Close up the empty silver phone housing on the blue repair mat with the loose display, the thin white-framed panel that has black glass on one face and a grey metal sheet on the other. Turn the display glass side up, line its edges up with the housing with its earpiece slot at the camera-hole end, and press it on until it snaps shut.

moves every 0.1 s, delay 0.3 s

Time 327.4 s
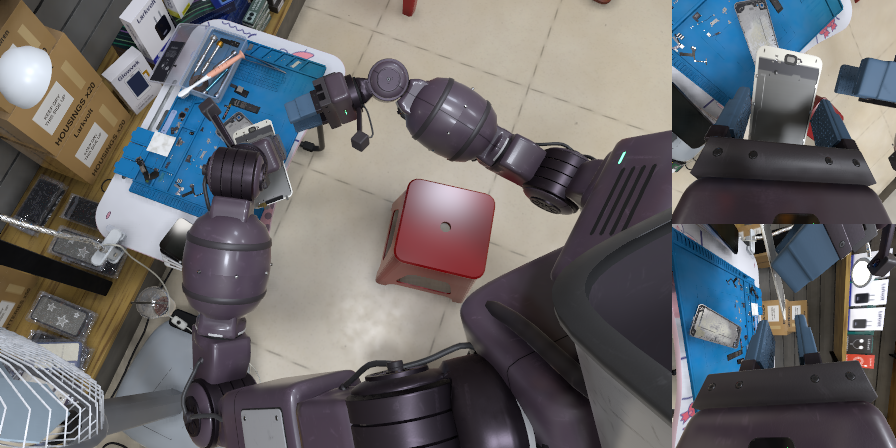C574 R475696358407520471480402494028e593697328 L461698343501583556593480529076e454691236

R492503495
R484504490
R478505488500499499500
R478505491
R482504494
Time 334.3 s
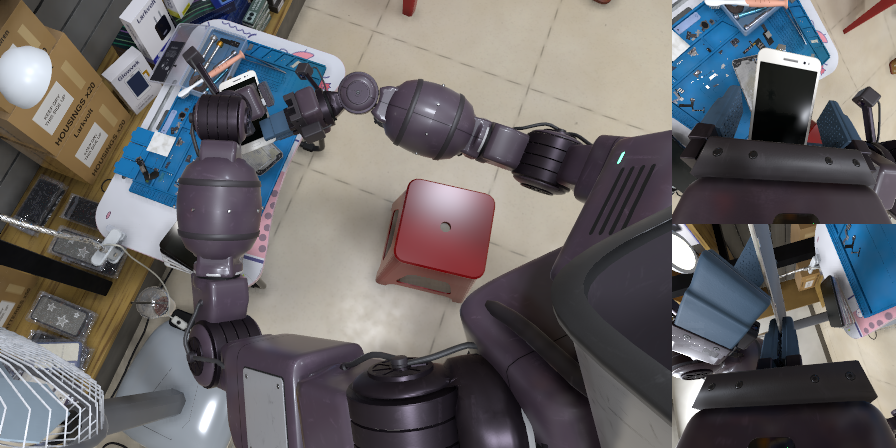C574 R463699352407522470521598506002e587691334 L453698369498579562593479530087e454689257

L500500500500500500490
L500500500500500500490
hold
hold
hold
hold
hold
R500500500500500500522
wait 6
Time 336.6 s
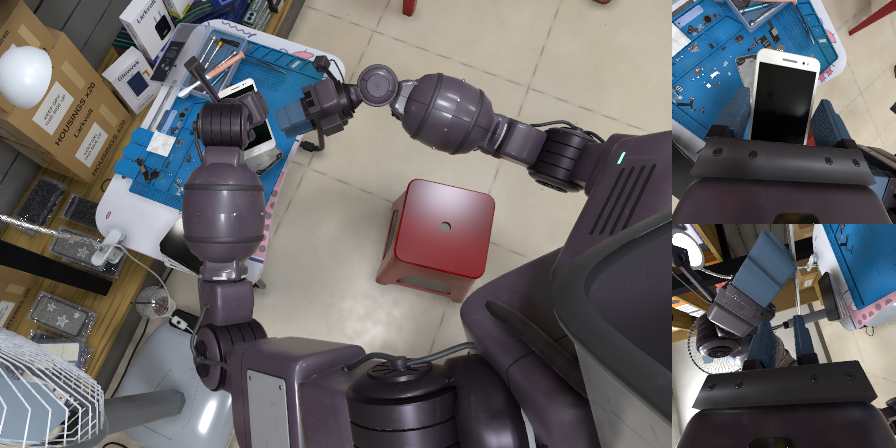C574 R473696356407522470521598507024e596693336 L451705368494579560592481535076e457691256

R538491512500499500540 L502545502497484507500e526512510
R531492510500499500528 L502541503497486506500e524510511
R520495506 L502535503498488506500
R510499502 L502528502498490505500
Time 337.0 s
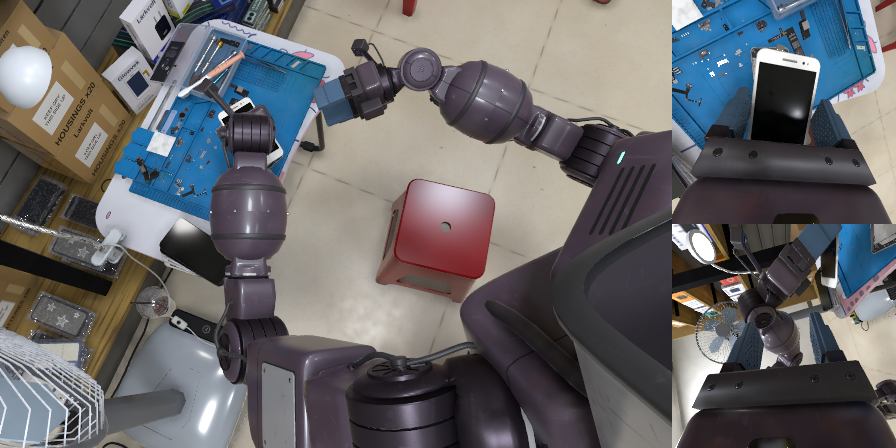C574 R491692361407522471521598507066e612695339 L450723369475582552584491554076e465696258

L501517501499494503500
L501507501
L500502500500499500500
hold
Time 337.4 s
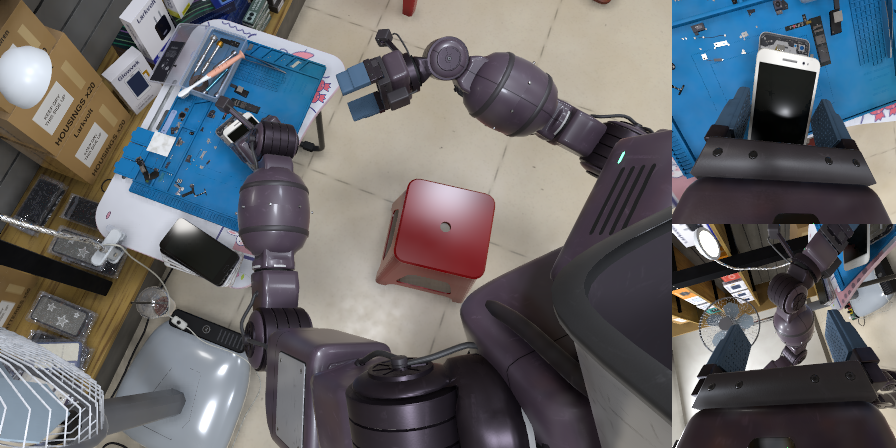C574 R500690364407522470521598507094e620695340 L451738370460581544573499568076e474700262

hold
R500500500
hold
L497502502
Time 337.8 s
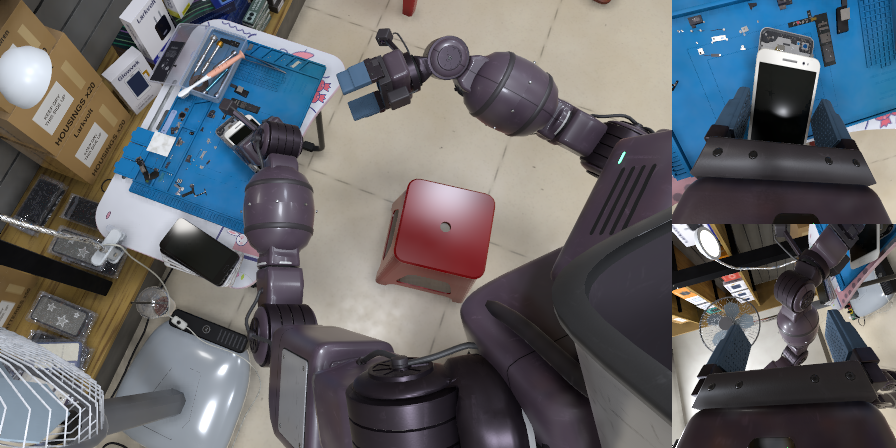C574 R500690364407522470521598507094e620695340 L451739370458580542571500570076e475700263

L492504507
L488507511
L486508513
L487509511
L490508508500500501500
L494508505
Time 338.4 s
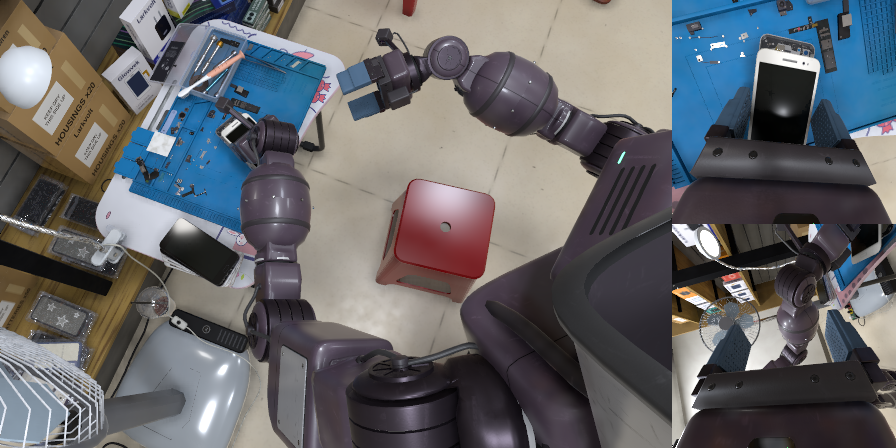C574 R500690364407522470521598507094e620695340 L448741373458580542571500570076e474699266

L497507503
L499506501
L500505500
L500504500
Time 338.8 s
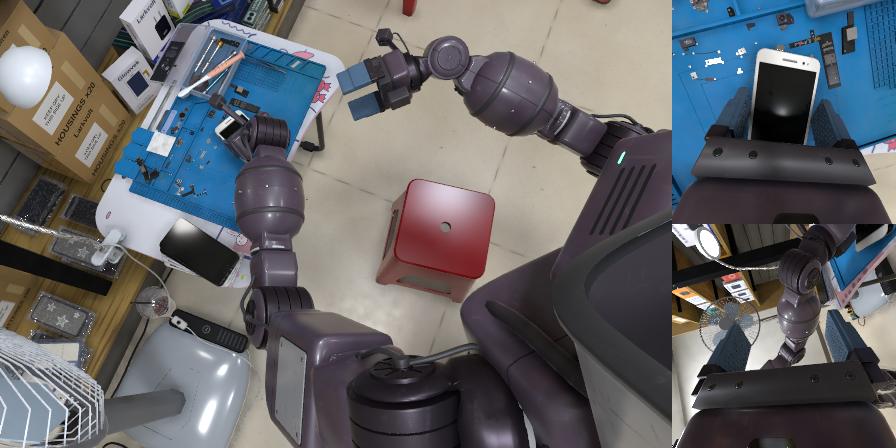C574 R500690364407522470521598507094e620695340 L444745376458580542571501570076e474697270

L500503500
L500505500
L500506499
L500507499
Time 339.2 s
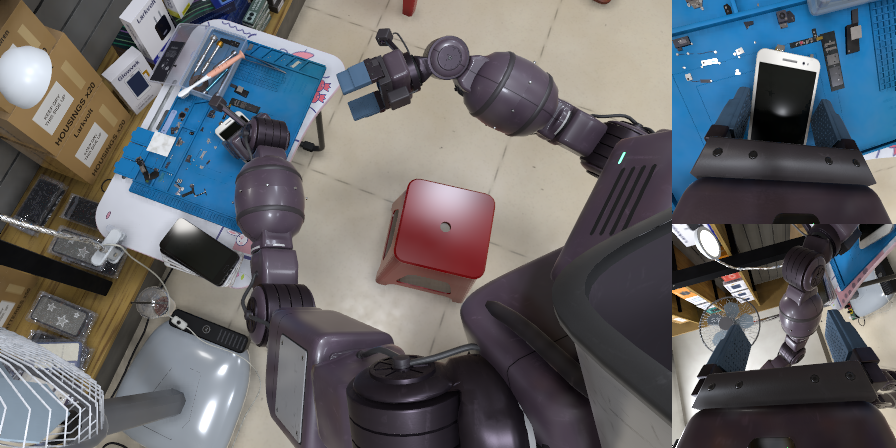C574 R500690364407522470521598507094e620695340 L444747377458580542571501570076e474697271

hold
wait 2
R499500501 L500503499
L500498499
L500493499
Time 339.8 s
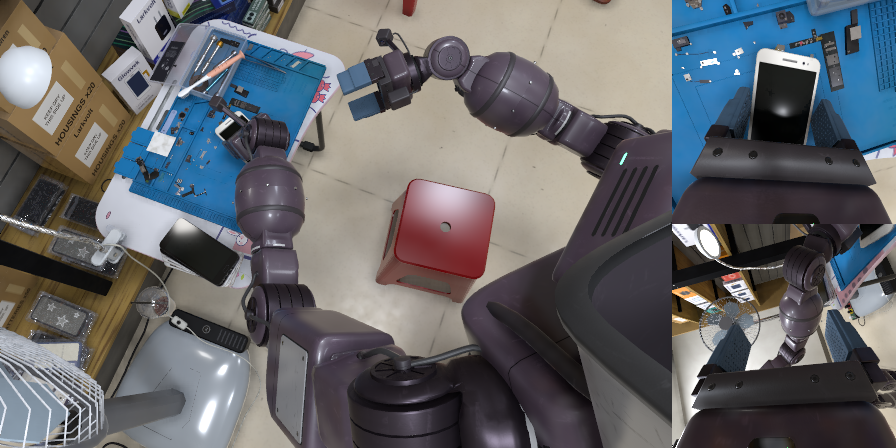C574 R501690364407522470521598507094e620695340 L444747377458580543571500570076e474697271

L500488500
L500489501
hold
hold
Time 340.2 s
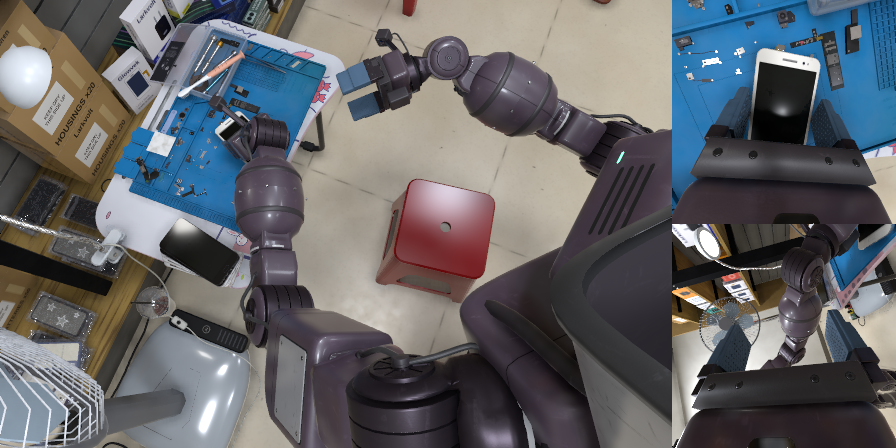C574 R500690364407522470521598507094e620695340 L444745376458580542571501570076e474697270

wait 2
L500505500
L500510500
L500510500e506502501
L500506500500500500518
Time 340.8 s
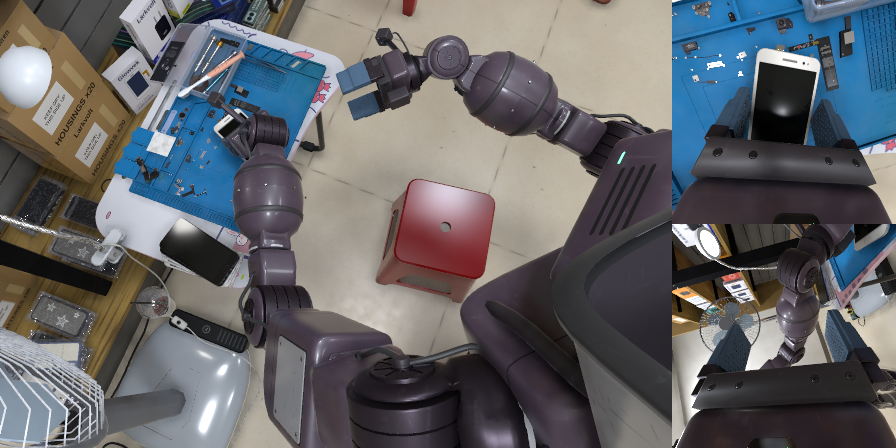C574 R500690364407522470521598507094e620695340 L444743376458580542571501570076e473696270

L501503500
hold
hold
L500501499
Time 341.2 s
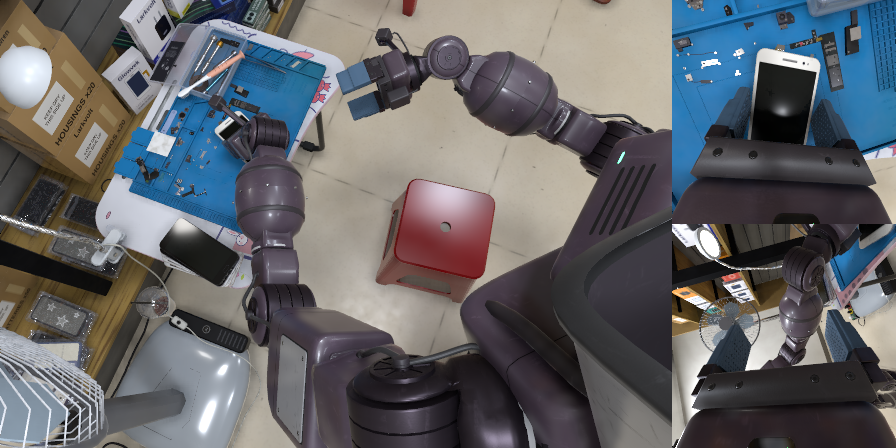C574 R500690364407522470521598507094e620695340 L444746377458580542571501570076e475697271

hold
L500498500
L501490499
L502479498
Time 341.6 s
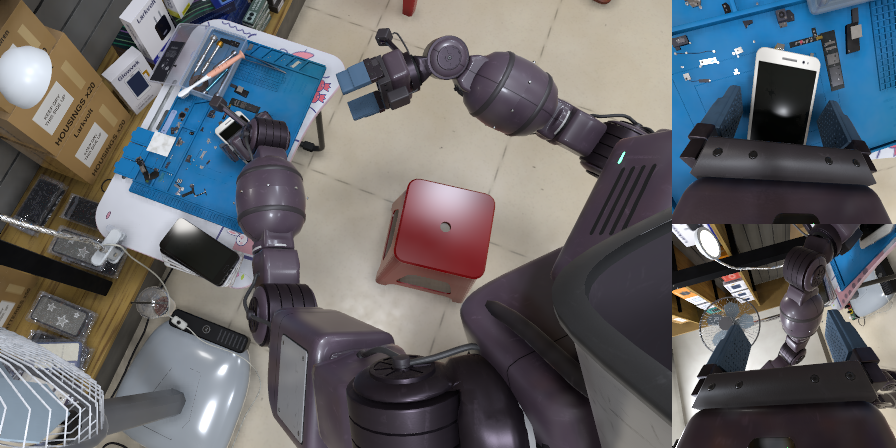C574 R500690364407522470521598507094e620695340 L444747377458580542571501570094e475697271

L507468492
L513463487
L518462481
L519464480e500506481
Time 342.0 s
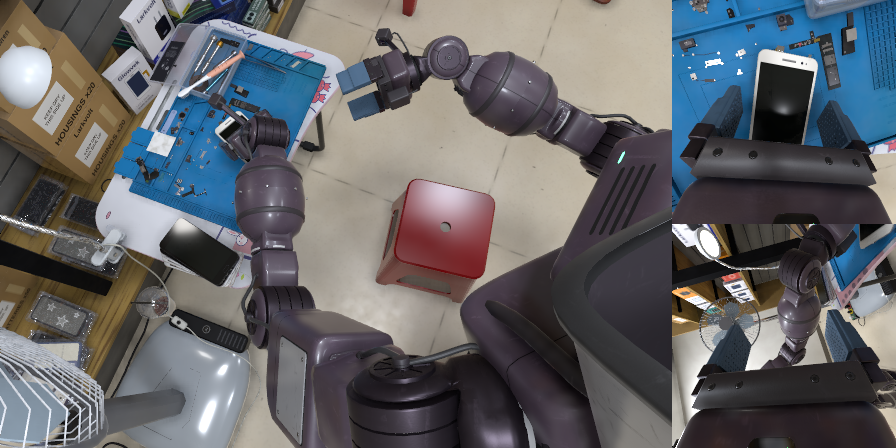C574 R500690364407522470521598507094e620695340 L444743376458580542571501570094e474697270

L517470481
L513477486
L507487492
hold
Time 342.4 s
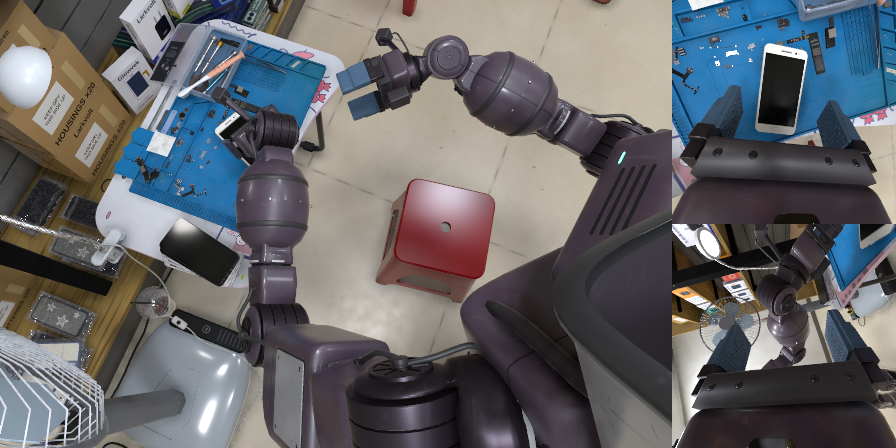C574 R500690364407522470521598507094e620695340 L451728370458580543572501570094e472699262

hold
hold
hold
hold
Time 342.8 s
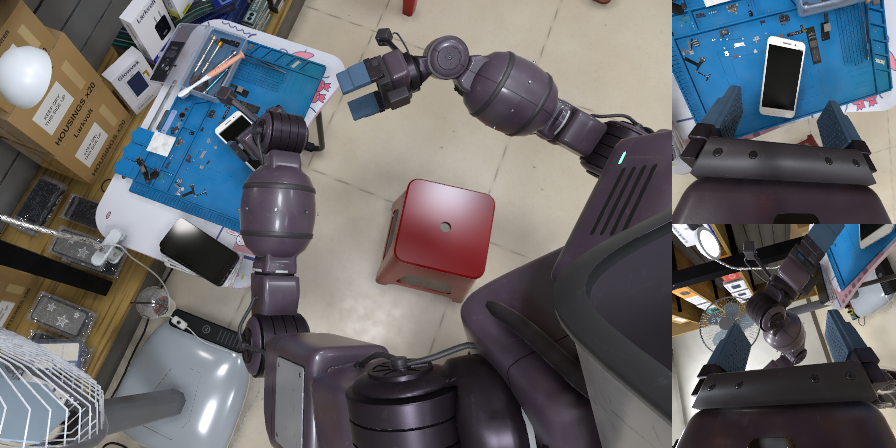C574 R500690364407522470521598507094e620695340 L455722365458580542571501570094e472700259

hold
hold
hold
hold
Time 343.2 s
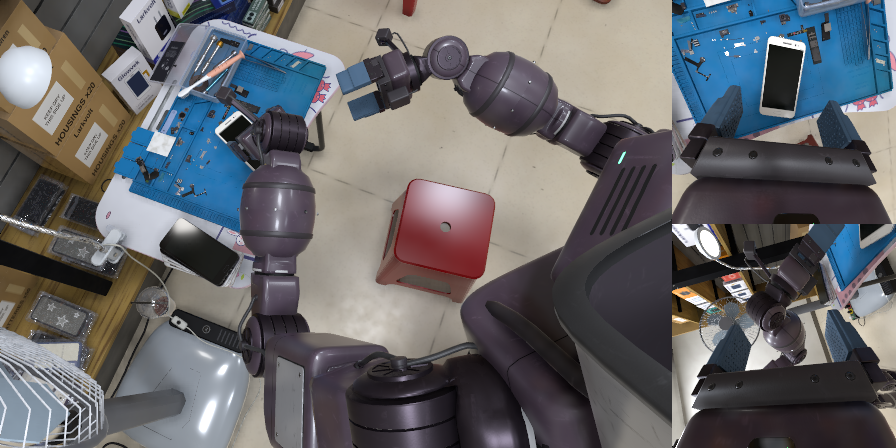C574 R500690364407522470521598507094e620695340 L454722366458580542571501570094e472700259

hold
hold
hold
hold
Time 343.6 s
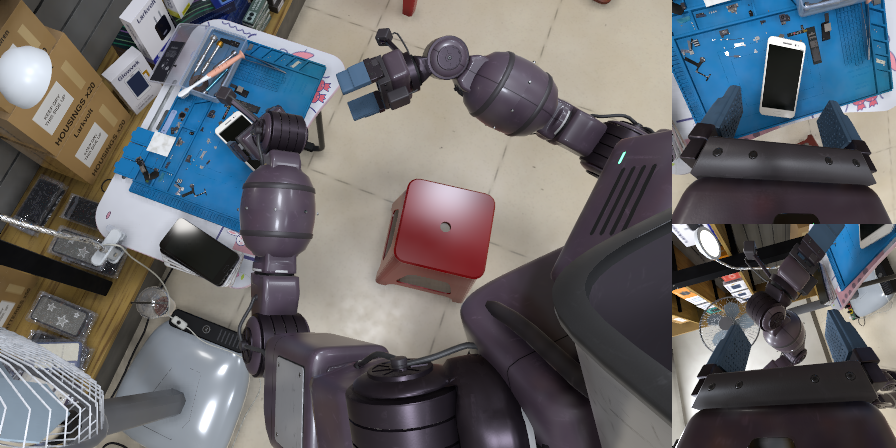C574 R500690364407522470521598507094e620695340 L454722366458580542571501570094e472700259

done
